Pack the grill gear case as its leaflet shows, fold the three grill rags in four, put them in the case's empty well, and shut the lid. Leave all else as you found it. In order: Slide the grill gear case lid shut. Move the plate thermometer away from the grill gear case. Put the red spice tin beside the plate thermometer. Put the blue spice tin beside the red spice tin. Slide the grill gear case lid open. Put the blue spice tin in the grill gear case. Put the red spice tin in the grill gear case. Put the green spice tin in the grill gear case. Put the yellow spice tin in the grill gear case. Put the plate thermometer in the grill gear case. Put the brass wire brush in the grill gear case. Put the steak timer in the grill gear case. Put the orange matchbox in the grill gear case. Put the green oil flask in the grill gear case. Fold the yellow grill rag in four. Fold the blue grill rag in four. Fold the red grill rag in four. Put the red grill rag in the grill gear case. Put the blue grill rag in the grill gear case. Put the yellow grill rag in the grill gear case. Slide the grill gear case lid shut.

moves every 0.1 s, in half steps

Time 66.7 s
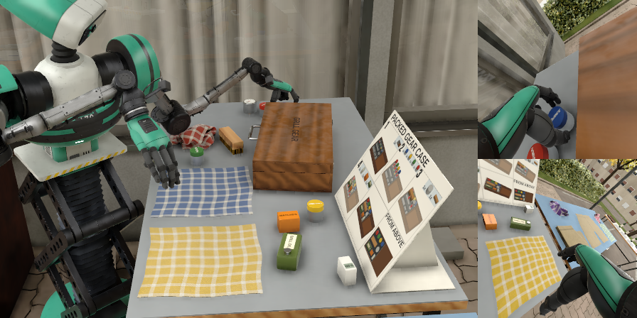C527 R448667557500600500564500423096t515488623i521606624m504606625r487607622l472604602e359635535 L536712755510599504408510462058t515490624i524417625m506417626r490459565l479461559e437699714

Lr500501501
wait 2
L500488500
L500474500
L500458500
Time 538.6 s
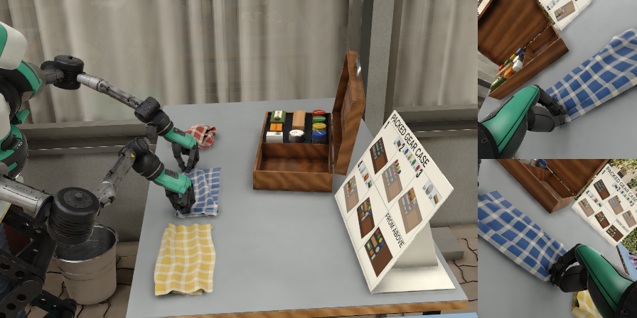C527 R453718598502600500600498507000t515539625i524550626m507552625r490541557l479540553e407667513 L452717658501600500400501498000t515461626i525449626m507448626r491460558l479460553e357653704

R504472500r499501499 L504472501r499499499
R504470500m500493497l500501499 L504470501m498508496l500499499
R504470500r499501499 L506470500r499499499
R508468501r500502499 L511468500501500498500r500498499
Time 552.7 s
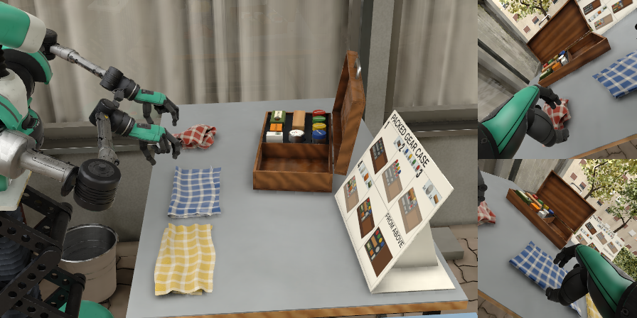C527 R438697637526596504596474513050t515514624i524579625m507579625r490540566l479539560e413666545 L432695697526597504404526487050t515486624i524421625m506421625r490460566l478461559e329639739

B507561519
B508559518
B507554517
B506548515
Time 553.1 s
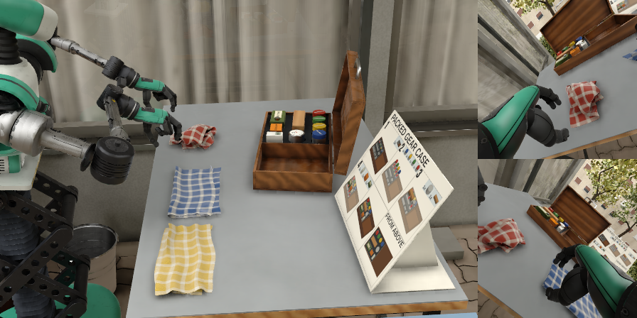C527 R437697667526597504595474518050t515514624i524579625m507579625r490540566l479539560e416666573 L428695726525597505405526482050t515486624i524421625m506421625r490460566l478461559e322639763

B505539512
B504529509
B502518505
hold
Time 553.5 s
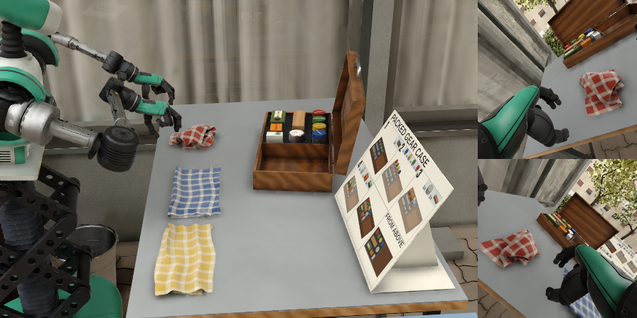C527 R436697680526597505594474520050t515514624i524579625m507579625r490540566l479539560e417666589 L425695739525597505405526480050t515486624i524421625m506421625r490460566l478461559e318639776

hold
hold
hold
hold
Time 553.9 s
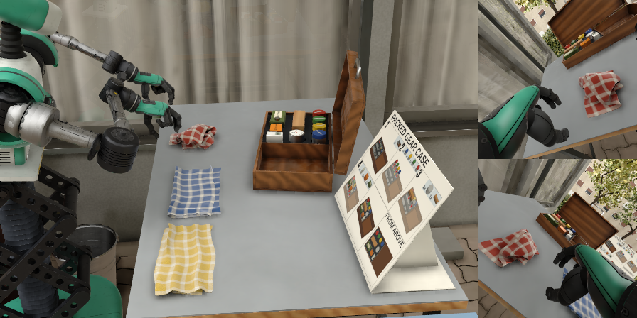C527 R436697679526596505594474519050t515514624i524579625m507579625r490540566l479539560e417666589 L425695738525597505405526480050t515486624i524421625m506421625r490460566l478461559e318639776

hold
hold
hold
L508506495500502504500t500499500
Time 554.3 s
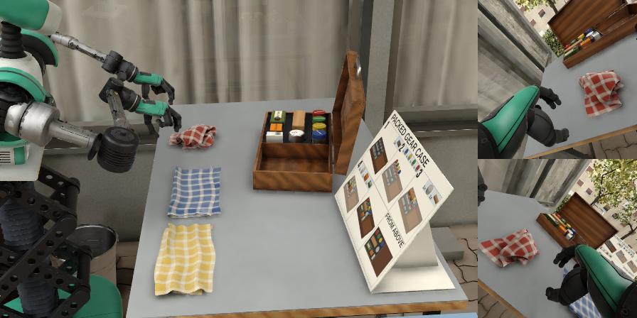C527 R436697680526596505594474520050t515514624i524579625m507579625r490540566l479539560e417666589 L425695738525597506405526481050t515486624i524421625m506421625r490460566l478461559e318639776

L517514489498504510500t501494500i500503500m500502500
L527522480496508516500t500497500i500502500
L532526476498510518500t500493500i500508500m500508500
L536530473497510520500t500496500i500510500m500510500
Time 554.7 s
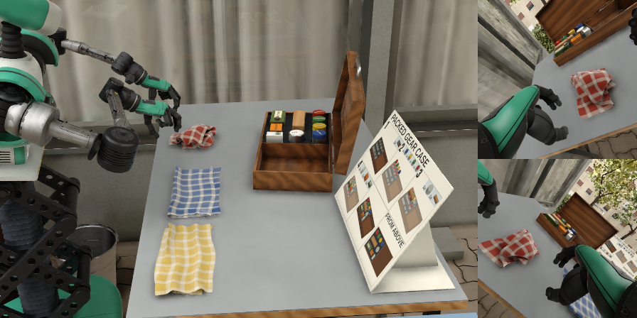C527 R436697680526596505594474520050t515514624i524579625m507579625r490540566l479539560e417666589 L430700734514599503402514486040t515480624i524426625m506426625r490460566l478461559e326646776

L538532471496510522500t500494500i500507500m500507500
L536532471496512522500t500490500i500506500m500505500
L533532474499510519500t500490500i500505500m500505500
L527532480499508515500t500496500i500505500m500505500
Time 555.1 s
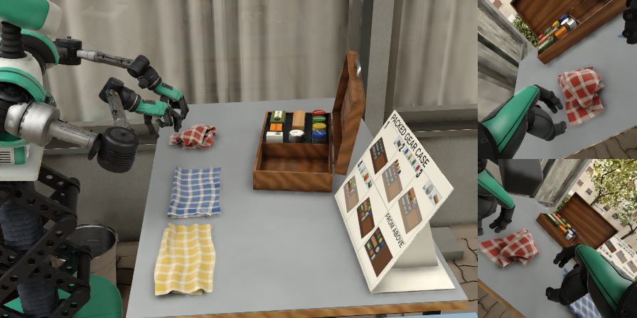C527 R436697680526596505594474520050t515514624i524579625m507579625r490540566l479539560e417666589 L437707729499600501400499492022t515470624i524434626m506434625r490460566l478461559e339656774

L520532486499504508500t500496500i500505500m500505500
L516532491499502504500t500498499i499502499m500501499
L511532493t501492498i499504499m500503499r500499498l501500499
L508530495t500500499i500501500m500501500r500499500l501500500
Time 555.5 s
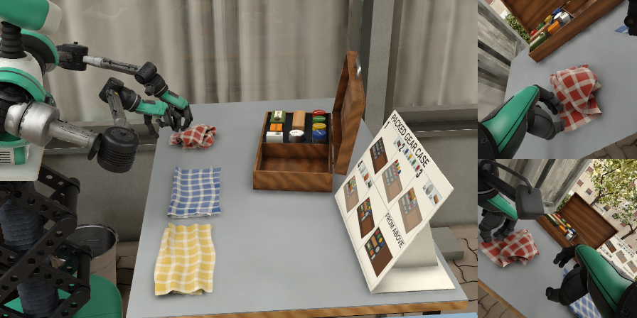C527 R436697680526596505594474520050t515514624i524579625m507579625r490540566l479539560e417666589 L440714727496600500400496494013t516466623i523438625m506437625r490460565l479461559e345661771

L506524496t500497500i500503500m500503500
L503514497t500493498i500504499m500504498r500500498l500500498
Lt500502501i500500501m500501500r500500501l500500501
Lt500503501i500498501m500499501l500500501
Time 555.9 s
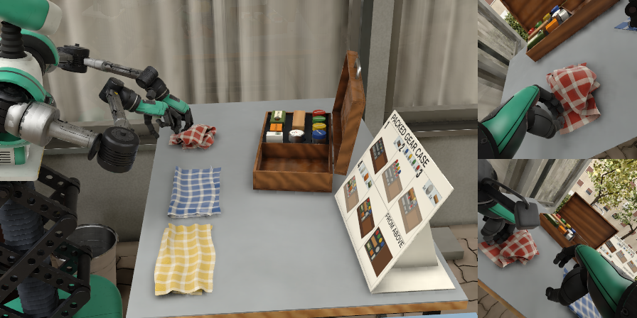C527 R436697680526596505594474520050t515514624i524579625m507579625r490540566l479539560e417666589 L441717726496600500400496494009t515464623i523440625m506440624r490460565l479461559e345662771

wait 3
L500500500
L500502500
hold
L500502500
